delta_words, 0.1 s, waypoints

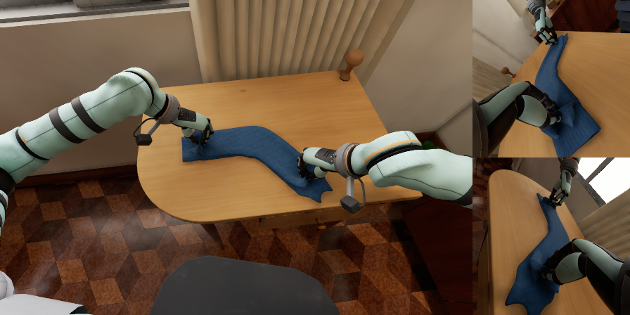R 153 471 218, 0 100 -1, -68 0 73, 0, tips 13 33 104, 18 45 106, 5 45 105. L -104 471 316, 0 100 0, -99 0 -17, 0, tips 12 -31 105, 18 -43 106, 4 -45 105. Base. Camera 650, -2 87 49, 100 3 0

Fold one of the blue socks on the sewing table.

R right 4 near 4 tipaway 0 open 48t500476500i500525499m499525500 L left 5 near 1 open 48t500523500i500474499m500475501 B500501500
